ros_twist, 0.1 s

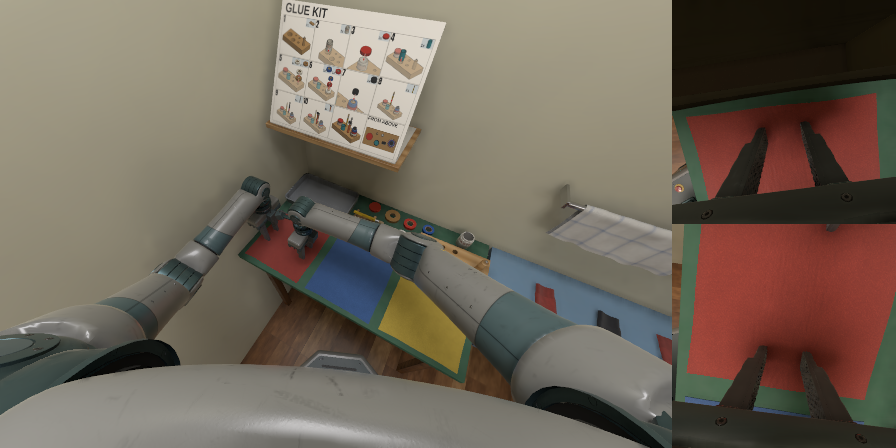R 548 168 14, 3 8 -100, 92 -39 0, 44. L 616 323 14, 2 5 -100, 92 -39 0, 44. Base. Head 6 54. Camera 128 9 799, 58 6 -81, 10 -100 0

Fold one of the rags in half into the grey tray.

right_twist: {linear: {x: -0.003, y: 0.002, z: 0.000}, angular: {x: 0.00, y: 0.00, z: 0.00}}
right_gripper: {position: 0.044}
left_twist: {linear: {x: 0.000, y: 0.000, z: 0.000}, angular: {x: 0.02, y: 0.02, z: 0.00}}
left_gripper: {position: 0.044}
cmd_vel: {linear: {x: 0.000, y: 0.000}, angular: {z: 0.00}}
head: {pan: 0.00, tilt: 0.00}
